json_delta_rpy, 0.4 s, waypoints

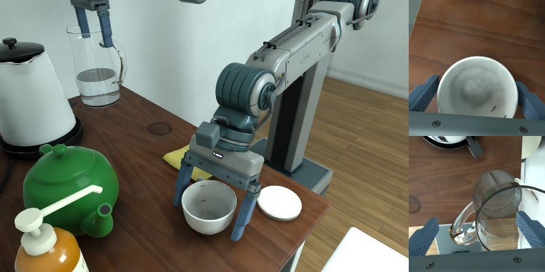R 657 -220 198, 0 0 -100, 0 -100 0, 110. L 762 292 33, 43 7 -90, 15 -99 0, 105. Camera 982 500 392, -59 -58 -56, -71 71 1

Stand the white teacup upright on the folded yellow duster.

{"right": {"position": {"x": -0.1, "y": -0.1, "z": 0.0}}, "left": {"position": {"x": -0.1, "y": -0.4, "z": 0.2}, "rotation": {"roll": 0.3, "pitch": 0.0, "yaw": 0.0}, "grip": 0.88}}
